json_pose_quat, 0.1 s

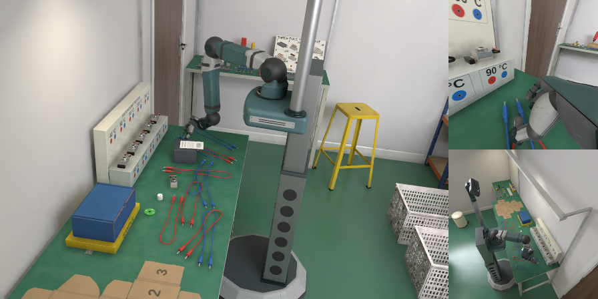R 506 -211 822, 54 23 -81, 38 -92 0, 26, tips 16 19 106, 16 75 107, 6 43 74. Base. Camera -49 1718 1824, 15 -87 -47, -97 -21 8
{"arm": {"position": [0.506, -0.211, 0.822], "rotation": [0.060, -0.933, -0.186, -0.304], "gripper": 0.026, "thumb": [0.016, 0.019, 0.106], "index": [0.016, 0.075, 0.107], "middle": [0.006, 0.043, 0.074]}, "base": [0.000, 0.000, 0.000]}

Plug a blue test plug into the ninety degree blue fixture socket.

{"arm": {"position": [0.519, -0.217, 0.803], "rotation": [0.061, -0.932, -0.187, -0.304], "thumb": [0.016, 0.018, 0.106]}}
